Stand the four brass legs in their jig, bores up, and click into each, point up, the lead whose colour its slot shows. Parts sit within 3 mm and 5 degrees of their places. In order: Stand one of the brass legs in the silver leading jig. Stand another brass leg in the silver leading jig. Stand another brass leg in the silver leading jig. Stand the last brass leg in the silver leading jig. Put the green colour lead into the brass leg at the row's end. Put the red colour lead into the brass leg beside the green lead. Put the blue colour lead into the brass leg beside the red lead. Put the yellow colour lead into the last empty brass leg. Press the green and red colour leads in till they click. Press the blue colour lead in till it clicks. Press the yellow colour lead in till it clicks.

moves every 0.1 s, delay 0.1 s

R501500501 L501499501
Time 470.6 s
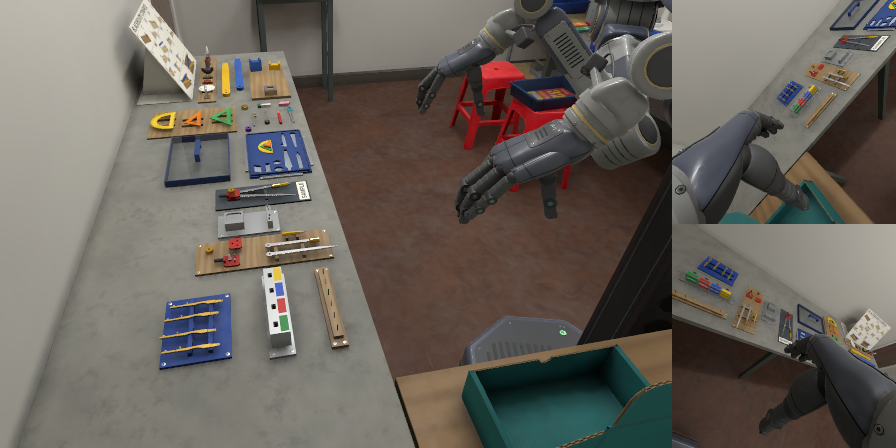C538 R559602474500600500401500511096t515488623i521606624m504606625r487607622l472604602e631602441 L558595378500600500599500490096t515512623i521394624m504394625r487393622l472396602e628590330

Lm500502500
Li498500500m500519499r500511501l500502501
Li496500500m500544485r500542494l502524507
R502499501 Li495500500m501555462r502563467l506554496
Lm502541456r503551448l507561468
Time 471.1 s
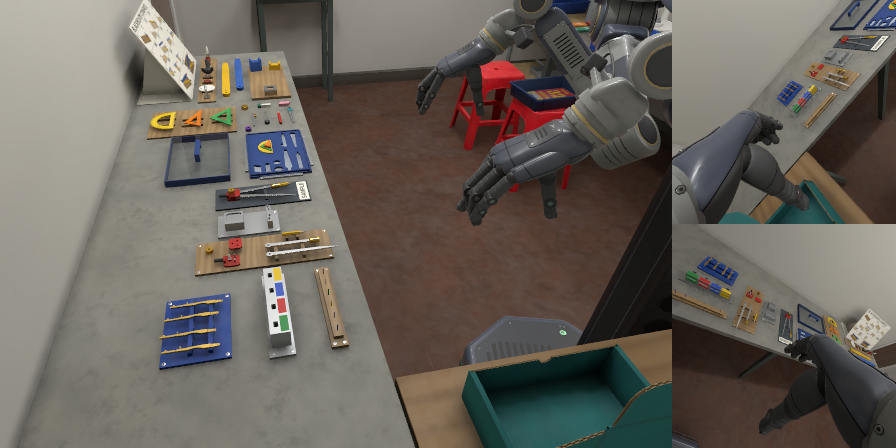C538 R559602474500600500401500511096t515488623i521606624m504606625r487607622l472604602e631602441 L558595378500600500599500490086t515512623i518395624m504428617r487423620l473411608e628590330

Li498500500m502518469r502523457l505539455
Lm501504487l501510465
Lm500501494l500499484
Lt500499500i500501500m500500496r500499495
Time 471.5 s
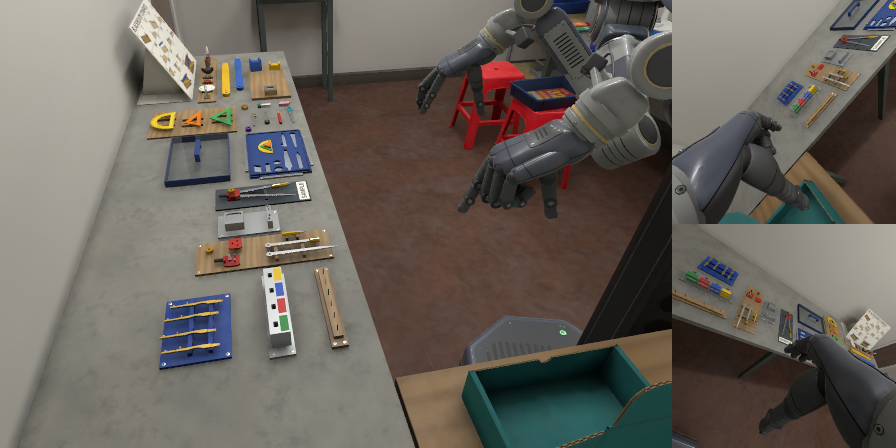C538 R559602474500600500401500511096t515488623i521606624m504606625r487607622l472604602e631602441 L558595378500600500599500490071t515512623i515395624m506456578r490460571l478461564e628590330

L498499501t500491501i500509501m500500497l501500497
L492499501t500487501i500511501
L488500501t500485501i500515501r500500499
L487500501t500487500i500514500
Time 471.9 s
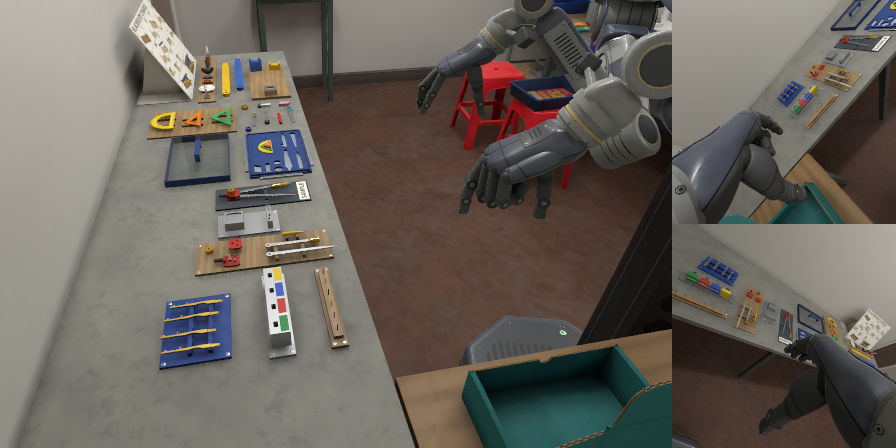C538 R559602474500600500401500511096t515488623i521606624m504606625r487607622l472604602e631602441 L556595378500600500599500490056t515502624i516405625m506457575r490459566l479461560e627589331

L490499501t500487500i500513500
Lt500486500i500512500
Lt500487500i500512500
Lt500490500i500512500
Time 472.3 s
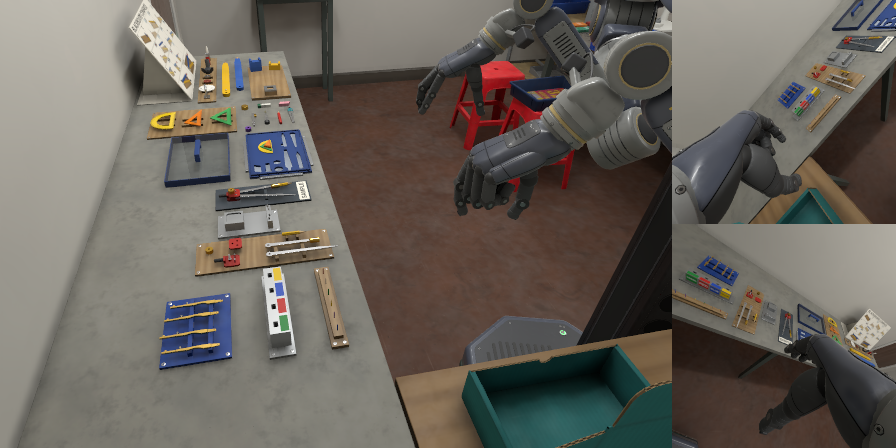C538 R559602474500600500401500511096t515488623i521606624m504606625r487607622l472604602e631602441 L552595378501600500599499489031t515485624i516422625m506457575r490460566l479461560e623589331

Lt500491500i500512500
Lt500491500i500511500
Lt500490500i500505500
L502499502t500496500i500504500
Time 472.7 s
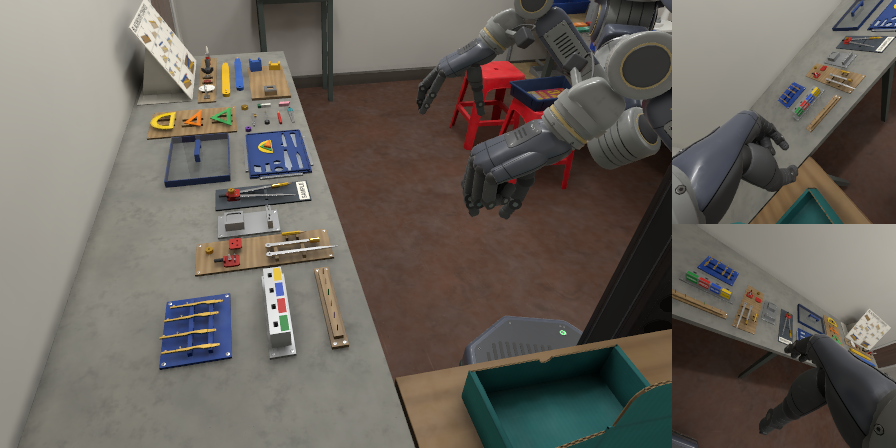C538 R559602474500600500401500511096t515488623i521606624m504606625r487607622l472604602e631602441 L552595378500600500599500490012t515474625i516436625m506457575r490460566l479461560e623589331

Lt500496500
L502498502t500499499i500503499
Lt500494498i500506498m500500497r500500497l500500498
Lt500498500i500502500m500500499r500500499l500500499
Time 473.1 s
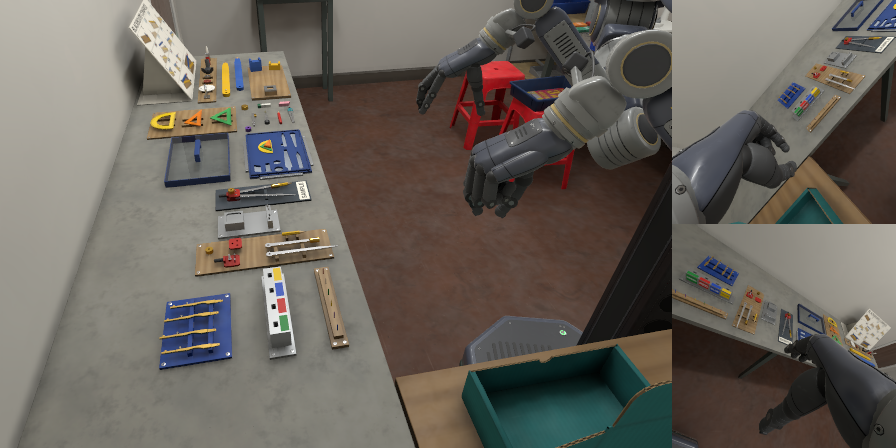C538 R559602474500600500401500511096t515488623i521606624m504606625r487607622l472604602e631602441 L552595379500600500599500490006t515469624i516439625m506457574r490460566l479461560e623589331

R501499501 Lt500496499i500504499m500500498r500500498l500500498
R501496501e500496500 L501496501m500500497r500500497l500500498e501496500
R501490501e500491500 L501490501t500501501i500497501m500500502r500500501l500500501e501490500
R501485501e500485500 L502484501m500500502e501485500
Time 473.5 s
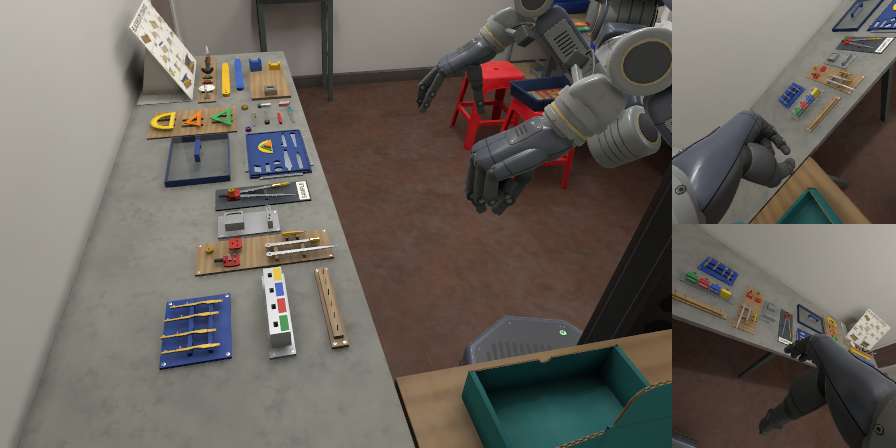C538 R559601474500600500401500511096t515488623i521606624m504606625r487607622l472604602e631601441 L552594379500600500599500489000t516464623i516444624m506456571r490460563l479461557e623588331

R501480501e499481500 L502479501r500500502e500481500
R502475501e498476499 L501474501m500500501r500500501e499477500
R502473501e498475499 L501473501e498475500
R501475501e498477499 L501475501e499477500
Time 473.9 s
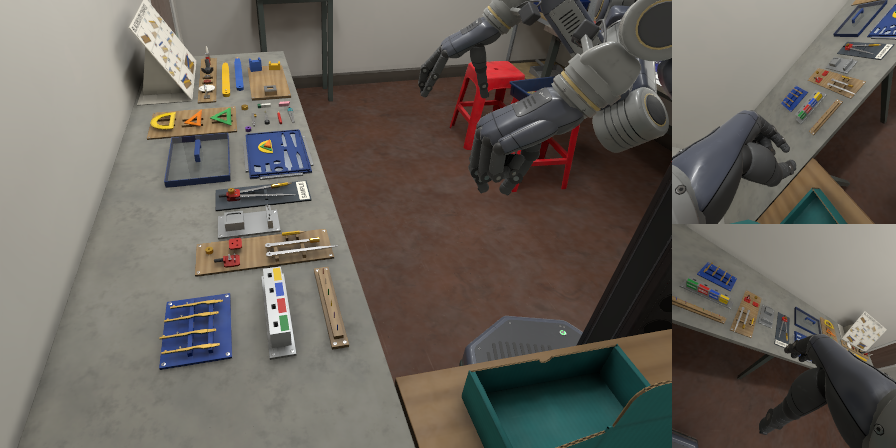C538 R559591474500600500401500511096t515488623i521606624m504606625r487607622l472604602e631593441 L552584379500600500599500489004t515467625i516439626m506457574r490460566l478461559e623579331

R501479501e500480500 L501479501e500480500
R501480501e500481500 L501480501e501481500
R501480501e500480500 L502479501e501481500
R501479501e500479500 L502478501e500480500
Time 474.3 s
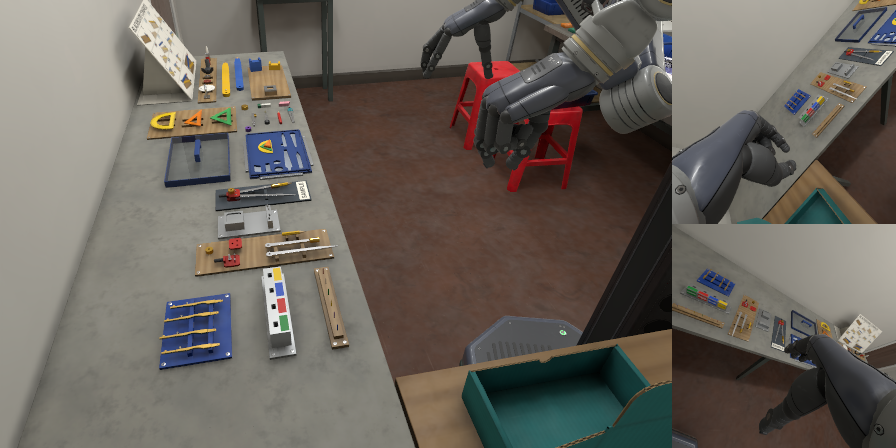C538 R559582474500600500401500511096t515488623i521606624m504606625r487607622l472604602e630583441 L552575379500600500599500489004t515467625i516439626m506457574r490460566l478461559e623570331

R501479501e500479500 L501479501e500480500
R501480501e501481501 L501481501e501481500
R502480502e500480501 L501479501e501480500
R502479502e500479500 L502478501e500479500
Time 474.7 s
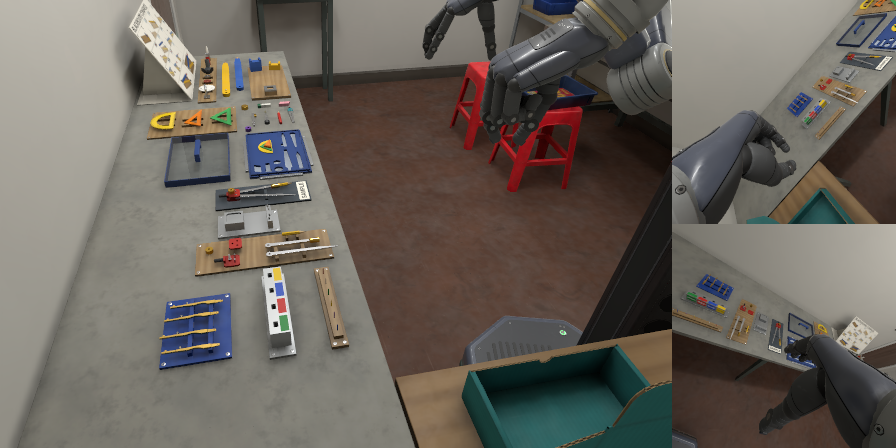C538 R559573474500600500401500511096t515488623i521606624m504606625r487607622l472604602e630574441 L552566379500600500599500490004t515467625i516439626m506457574r490460566l478461559e623561331

R501479501e500479500 L502478501e500480500
R501478501e500479500 L501478501e500480500
R501478501e500479500 L501478501e500479500
R502481501e501481501 L501481502e501482500
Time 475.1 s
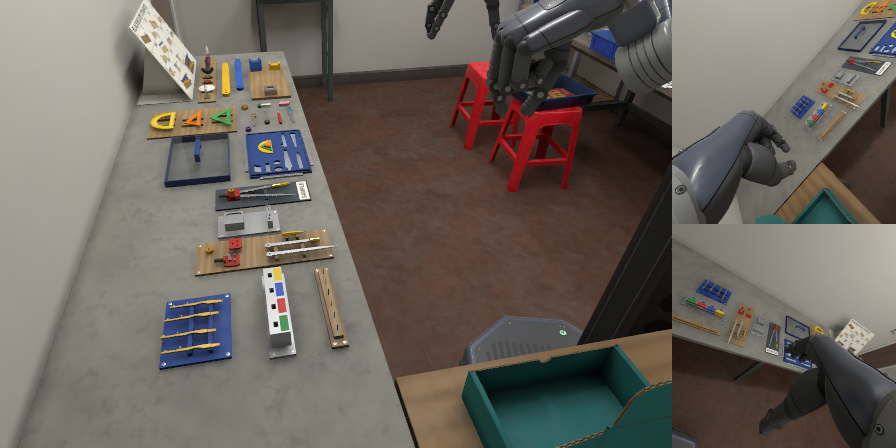C538 R559563474500600500401500511096t515488623i521606624m504606625r487607622l472604602e630565441 L552556378500600500599500490004t515467625i516439626m506457574r490460566l478461559e623551331

R502487501e504486501 L502487502e503486501
R501493501e503492501 L502493501
R501498501
hold
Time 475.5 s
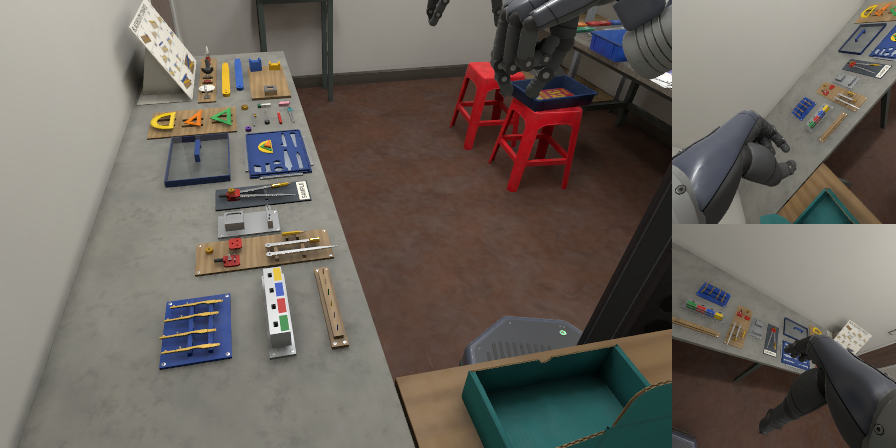C538 R559559474500600500401500511096t515488623i521606624m504606625r487607622l472604602e631558442 L552552379500600500599500490004t515467625i516439626m506457574r490460566l478461559e624545331

hold
hold
hold
B502500500
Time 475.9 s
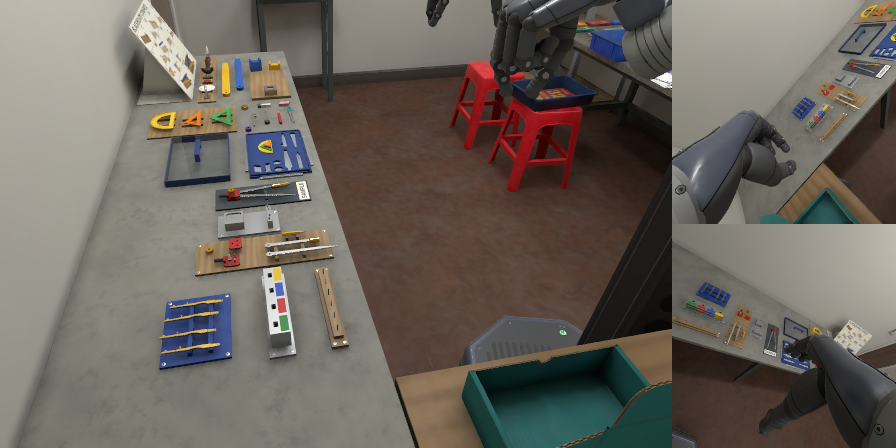C538 R559559474500600500401500511096t515488623i521606624m504606625r487607622l472604602e631559442 L552552379500600500599500490004t515467625i516439626m506457574r490460566l478461559e624545331

B507500500
R501499501 B514500501
B522500501
B529501502
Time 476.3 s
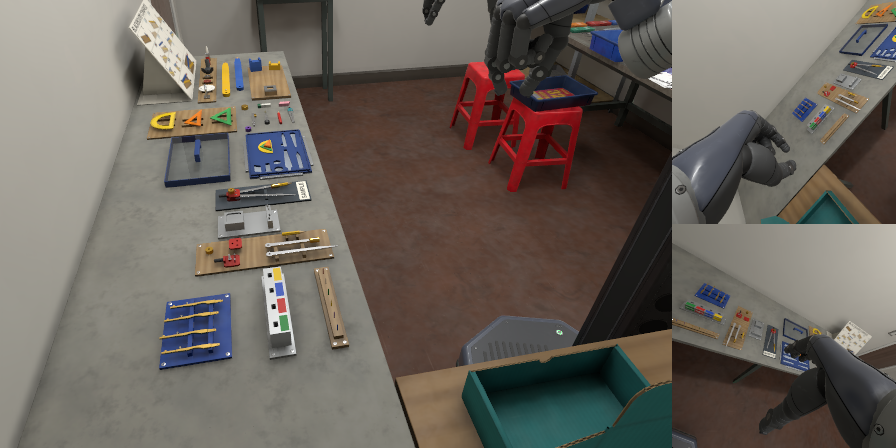C538 R556558474500600500401500510096t515488623i521606624m504606625r487607622l472604602e628559442 L549551379500600500599500490004t515467625i516439626m506457574r490460566l478461559e621545331

B535501502
B540501502
B545501502
B549501503
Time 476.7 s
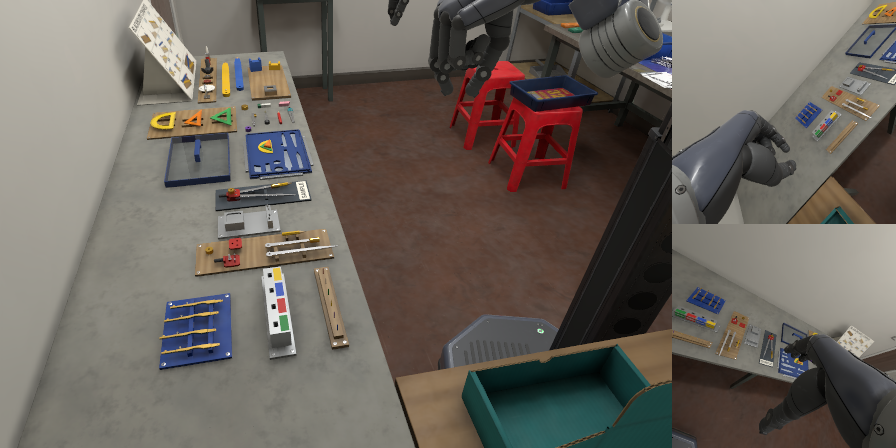C538 R539559475500600500400500510096t515488623i521606624m504606625r487607622l472604602e614558443 L533552379500600500600500490004t515467625i516439626m506457574r490460566l478461559e607545332

B552501503
B555500503
B557501503
B558501503
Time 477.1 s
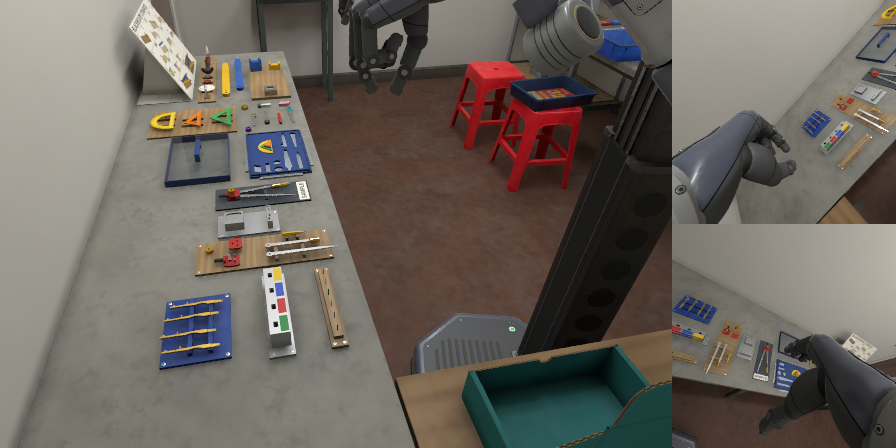C538 R515559475500600500400500509096t515488623i521606624m504606625r487607622l472604602e591558444 L510552380500600500600500491004t515467625i516439626m506457574r490460566l478461559e585545334

B559501503
B558501503
B556501503
B553501503
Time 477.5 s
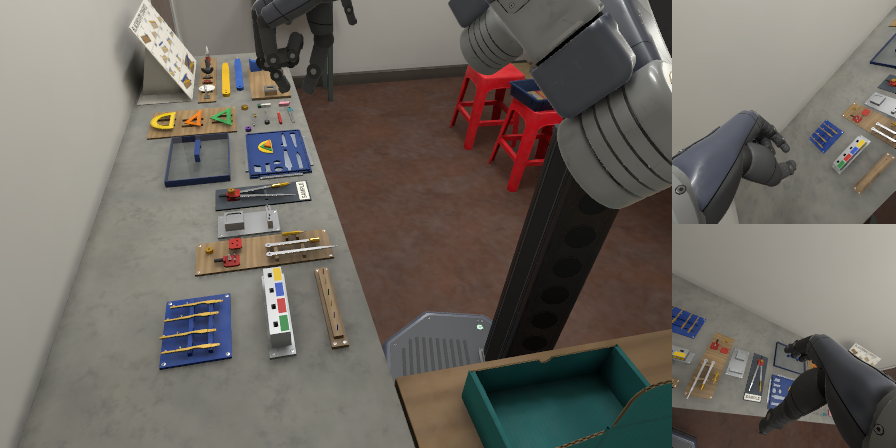C538 R489559476500600500400500508096t515488623i521606624m504606625r487607622l472604602e566558446 L485552381500600500600500492004t515467625i516439626m506457574r490460566l478461559e561545335

B550501502
B546501502
B541500502
B536500502
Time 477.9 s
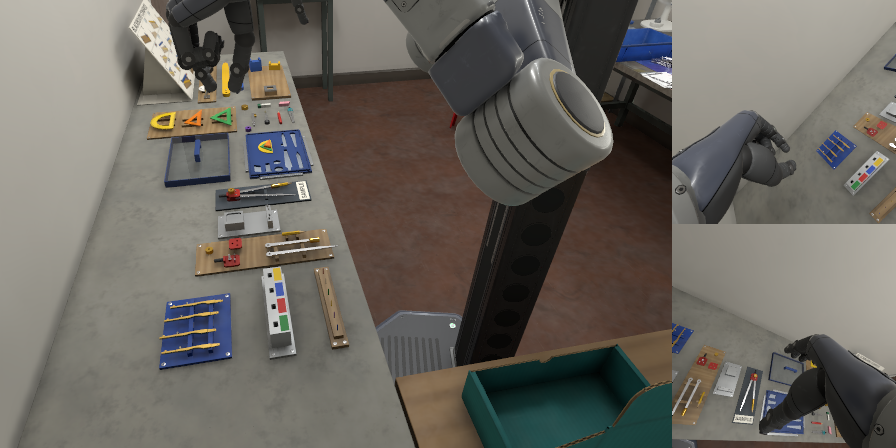C538 R468559477500600500400500507096t515488623i521606624m504606625r487607622l472604602e544558447 L464552382500600500600500493004t515467625i516439626m506457574r490460566l478461559e540545336

B530500502
B523501501
B516501501
B509500501
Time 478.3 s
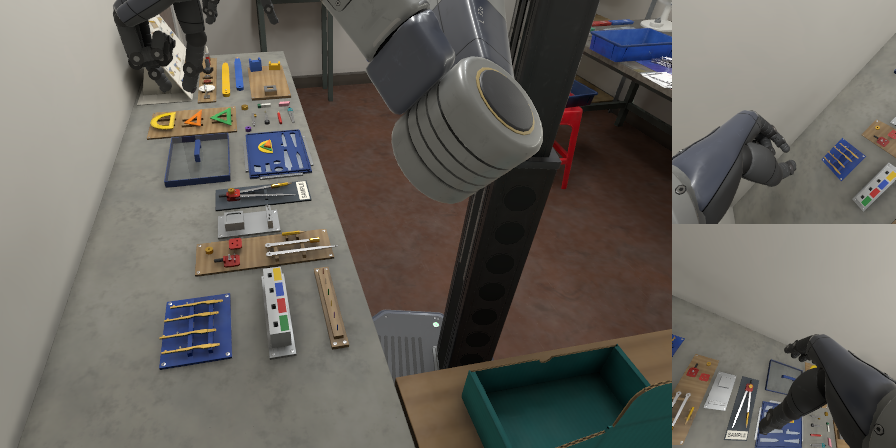C538 R455559477500600500400500507096t515488623i521606624m504606625r487607622l472604602e531559448 L452552382501600500600499493004t515467625i516439626m506457574r490460566l478461559e527545337

hold
hold
hold
hold
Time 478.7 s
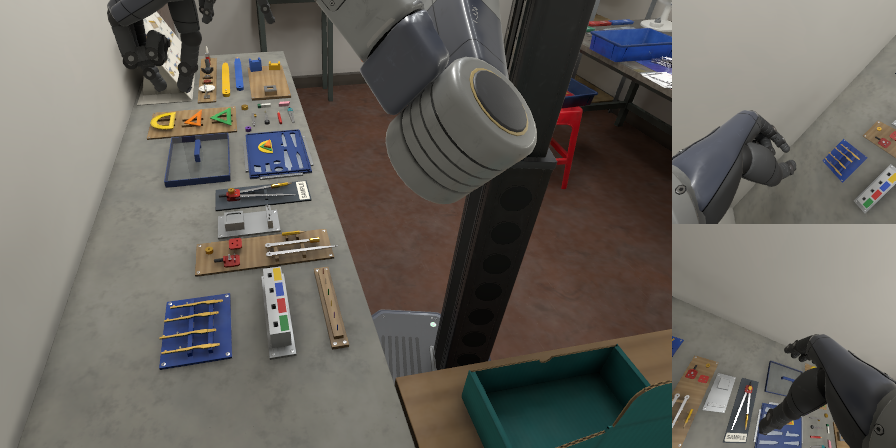C538 R455559477500600500400500507096t515488623i521606624m504606625r487607622l472604602e528559448 L452552382500600500600500493004t515467625i516439626m506457574r490460566l478461559e525545337

hold
hold
hold
hold
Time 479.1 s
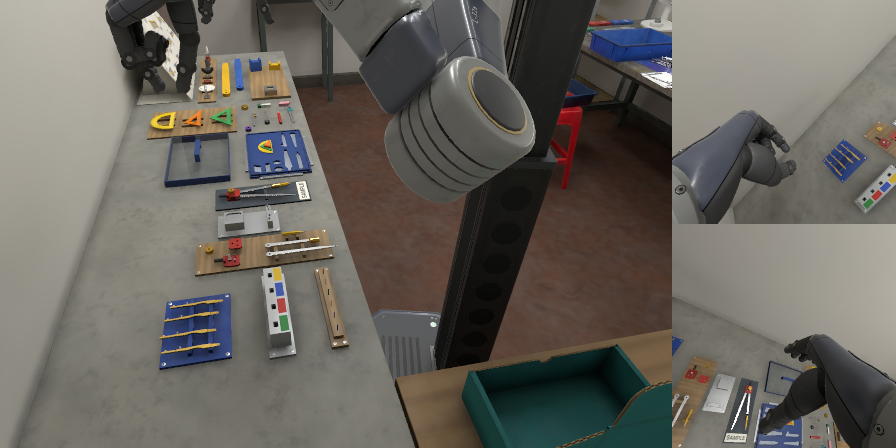C538 R454559477500600500400500507096t515488623i521606624m504606625r487607622l472604602e528558448 L451552382500600500600500493004t515467625i516439626m506457574r490460566l478461559e525545337

hold
L502499501
L498499501501499501500
R500500501 L492499500502496502500e494506503
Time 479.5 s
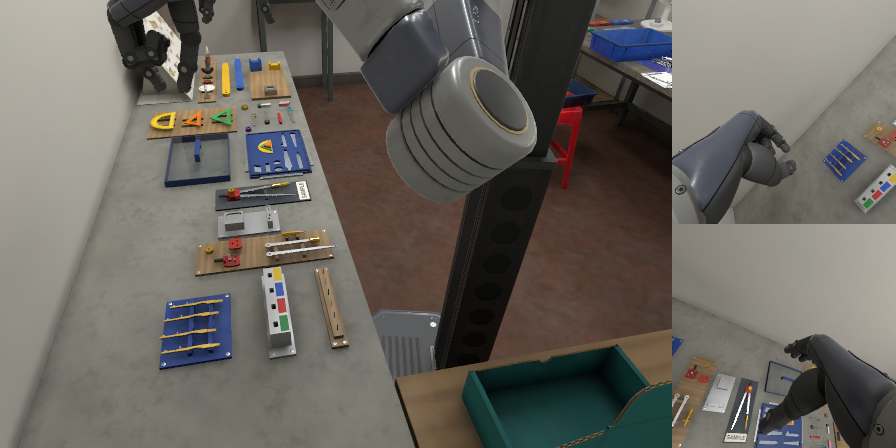C538 R454559477500600500400500507096t515488623i521606624m504606625r487607622l472604602e528558448 L451552382500600500600500494004t515467625i516439626m506457574r490460566l478461559e525545337

L486500498504492502500e489512506
L480500496507489503500e486517509
L475502495508486504500e483521512
L470505494510483504500e481525515
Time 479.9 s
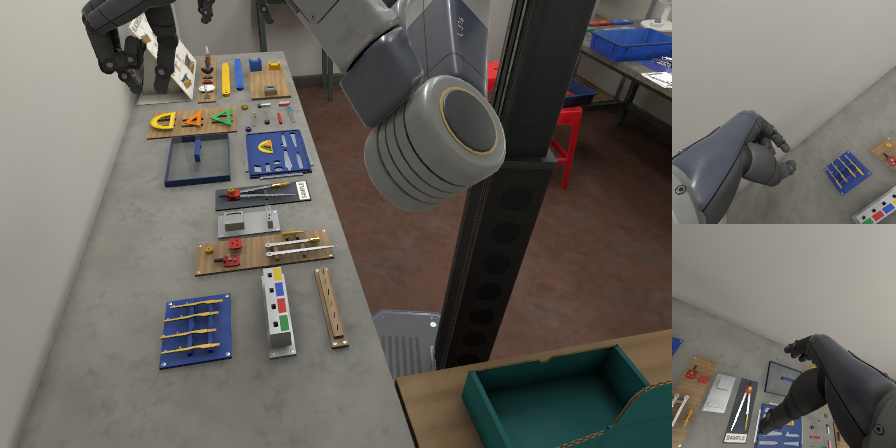C538 R454559477500600500400500507096t515488623i521606624m504606625r487607622l472604602e528558448 L443552380496600508600504507004t515467625i516439626m506457574r490460566l478461559e521550339

L467511494512479504500e479528520
L466518493512476502500e479531524
L467527493512475500500e479533530
L469537494512473498500e482535535
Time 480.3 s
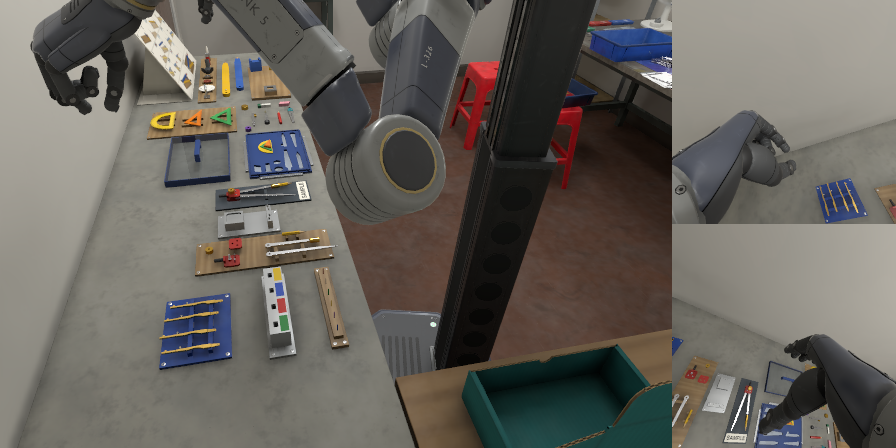C538 R454559477500600500400500507096t515488623i521606624m504606625r487607622l472604602e528559448 L428558377487596523592503539004t515467625i516439626m506457574r490460566l478461559e512561347

L473548496511471495500e485535539
L479558499509470493500e489534542
L486567503507470492500e494534544
L492570505506468492500e498531545
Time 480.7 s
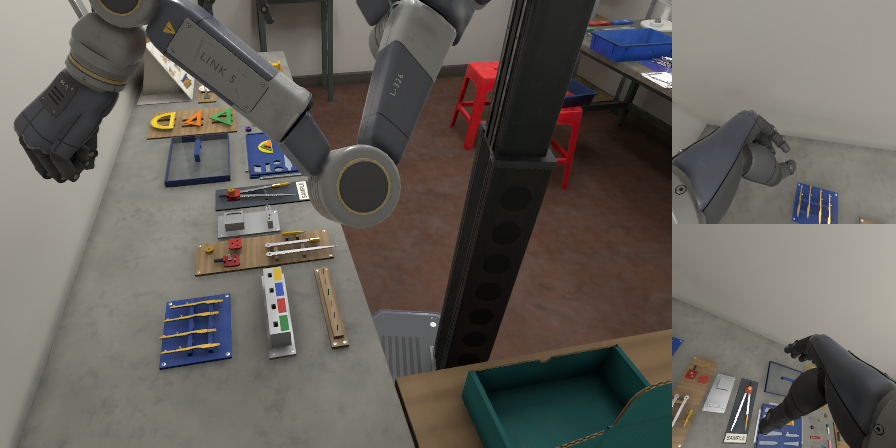C538 R454559477500600500400500507096t515488623i521606624m504606625r487607622l472604602e528558448 L417581376483593532567487573004t515467625i516439626m506457574r490460566l478461559e505576364

L494569505505465494500e501527546
L497567503503465496500e503522544
L503565501499468498500e506518540
L509561500495473498500e509515536
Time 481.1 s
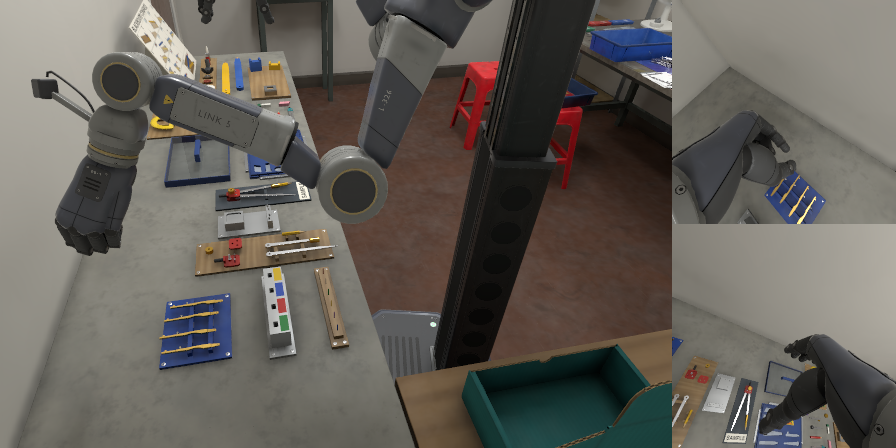C538 R454559477500600500400500507096t515488623i521606624m504606625r487607622l472604602e528558448 L414611377476593528522477595004t515467625i516439626m506457574r490460566l478461559e505588383

L516557501492478497500e510512531
L520552501490482497500e512510526
L522545501490486498500e512508521
L521536501491490499500e512507517
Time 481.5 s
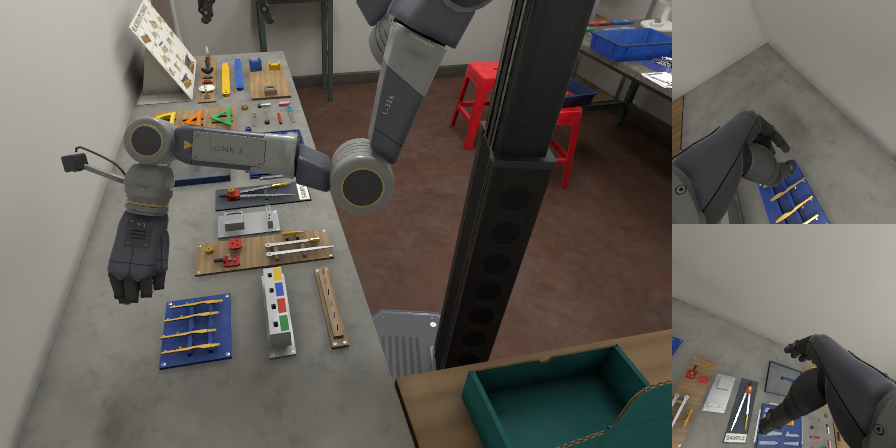C538 R454559477500600500400500507096t515488623i521606624m504606625r487607622l472604602e528559448 L420636376473596509491488599004t515467625i516439626m506457574r490460566l478461559e510594397

L519528501492493499500e510505513
L515521501494495499500e507503509
L510513501496497500500
L506506501497499500500
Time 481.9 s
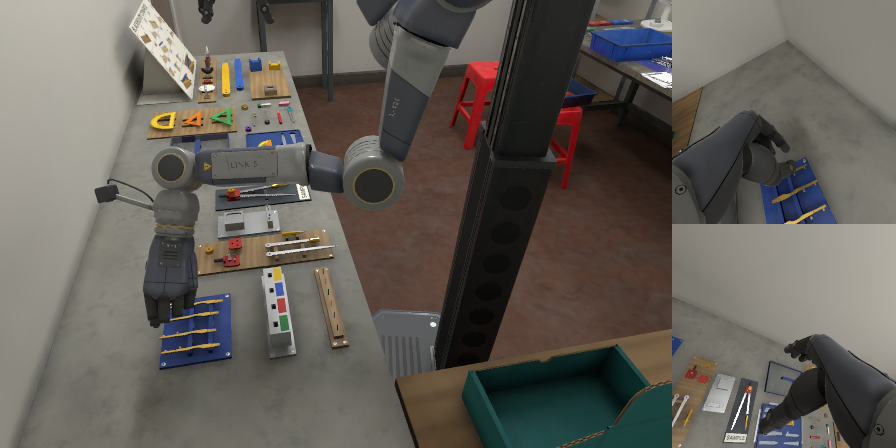C538 R454559477500600500400500507096t515488623i521606624m504606625r487607622l472604602e528559448 L428647376474597497481498598004t515467625i516439626m506457574r490460566l478461559e514596403

hold
hold
hold
L501505501
L501514501
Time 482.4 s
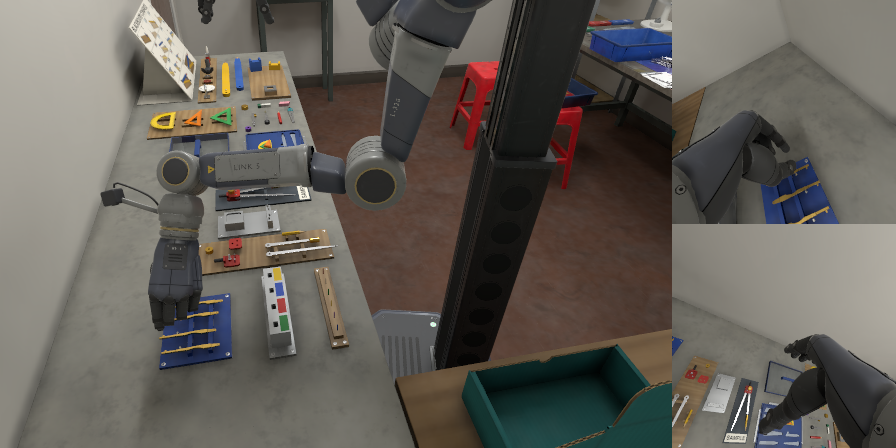C538 R454559477500600500400500507096t515488623i521606624m504606625r487607622l472604602e528558448 L428648376475597495481500598004t515467625i516439626m506457574r490460566l478461559e515596403

L501525501
L501532501501500500500
L501528501
L501518501
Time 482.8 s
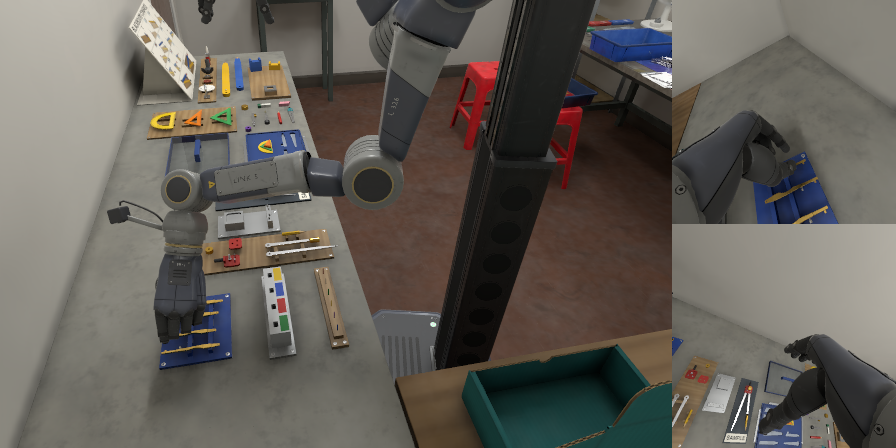C538 R454559477500600500400500507096t515488623i521606624m504606625r487607622l472604602e528559448 L428659376475597495481500598004t515467625i516439626m506457574r490460566l478461559e514596403

L501508501
hold
hold
hold
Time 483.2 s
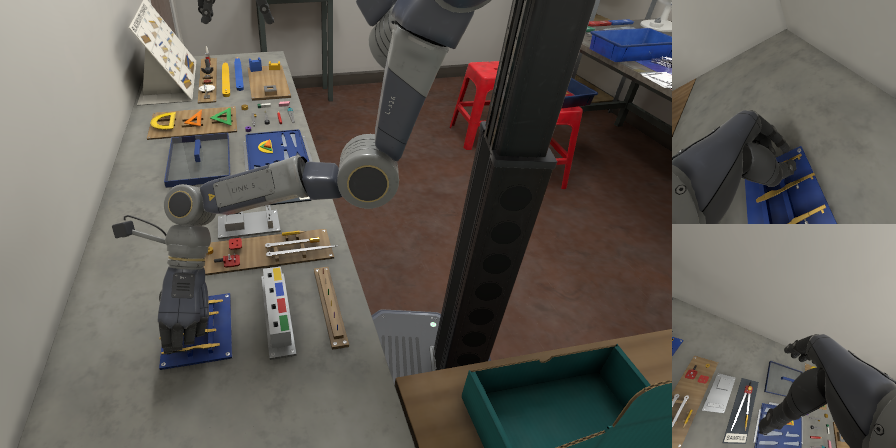C538 R454559477500600500400500507096t515488623i521606624m504606625r487607622l472604602e528559448 L428664376475597496481499598004t515467625i516439626m506457574r490460566l478461559e513596403

L501499500
hold
L501499499
hold
hold
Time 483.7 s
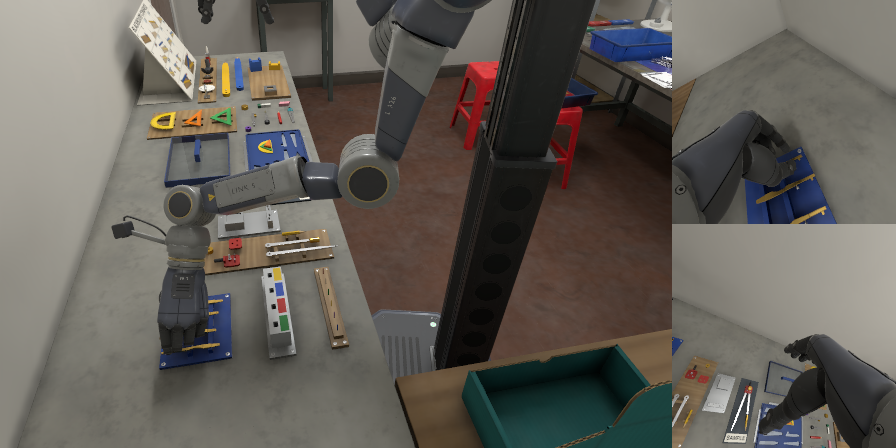C538 R454559477500600500400500507096t515488623i521606624m504606625r487607622l472604602e528559448 L428664375475597496481499598004t515467625i516439626m506457574r490460566l478461559e513596403

hold
L501501501
L501504501
L500508501
L500511500
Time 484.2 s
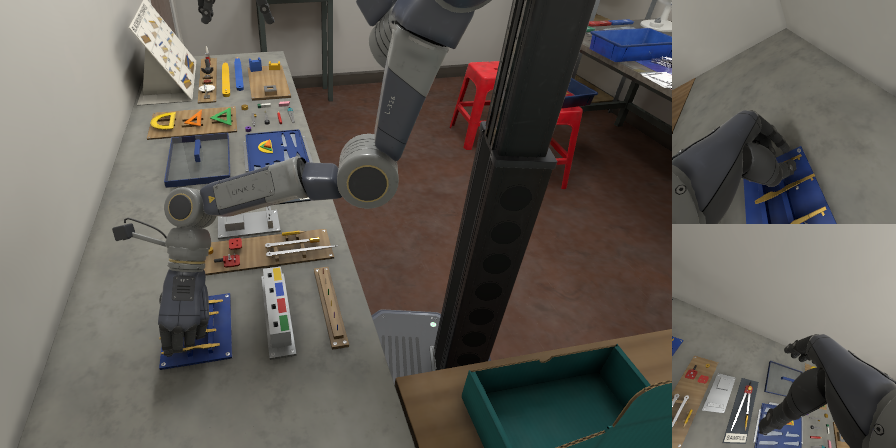C538 R454559477500600500400500507096t515488623i521606624m504606625r487607622l472604602e528559448 L428666375475597496481499598004t515467625i516439626m506457574r490460566l478461559e512595403

L501510500
L501506500
L501502501
L501500501
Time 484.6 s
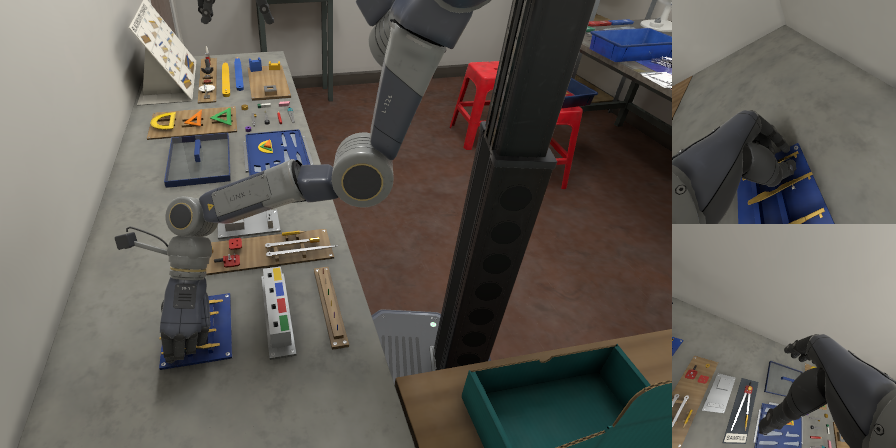C538 R454559477500600500400500507096t515488623i521606624m504606625r487607622l472604602e528559448 L428670375475597496481499598004t515467625i516439626m506457574r490460566l478461559e511595403

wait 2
Lt500495500i500505500
Lt500494500
Lt500494500i501506500
Lt500494500i501506500
